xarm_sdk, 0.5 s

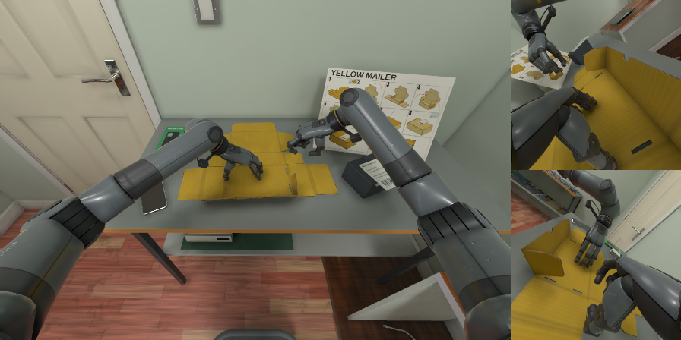R 644 -161 86, 3 11 -99, 18 98 12, 24, tips 17 19 108, 26 74 109, 6 44 75, -13 40 67. L 603 45 16, 3 -3 -100, -10 99 -3, 96, tips 18 10 122, 29 -106 123, 6 -109 124, -18 -107 121. Base. Head 0 47. Camera 127 0 555, 68 0 -73, 0 -100 0
right.set_servo_cartesian([644.0, -161.5, 85.6, 173.3, 0.3, 169.4])
right.set_gripper_position(209)
right.move_thumb(17.1, 18.8, 108.0)
right.move_index(26.5, 74.0, 109.1)
right.move_middle(5.6, 43.8, 74.9)
right.move_ring(-13.1, 40.3, 66.9)
left.set_servo_cartesian([602.6, 45.4, 16.1, -178.4, 1.7, -174.3])
left.set_gripper_position(850)
left.move_thumb(17.8, 9.6, 121.5)
left.move_index(29.1, -106.0, 123.5)
left.move_middle(5.6, -108.7, 124.4)
left.move_ring(-18.0, -107.0, 121.0)
base.move(0.0, 0.0, 0.0)
head.move(0.0, 47.0)

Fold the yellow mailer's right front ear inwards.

right.set_servo_cartesian([646.4, -160.4, 84.5, 173.3, 0.2, 169.4])
right.set_gripper_position(215)
right.move_thumb(17.0, 18.7, 108.0)
right.move_index(26.6, 74.1, 109.1)
right.move_middle(5.6, 43.8, 75.2)
right.move_ring(-13.1, 40.3, 67.2)
left.set_servo_cartesian([597.0, 70.8, 6.2, -180.5, 0.3, -178.1])
left.move_thumb(22.4, 9.1, 122.4)
left.move_middle(5.6, -106.3, 126.4)
base.move(-0.1, 0.0, -0.1)
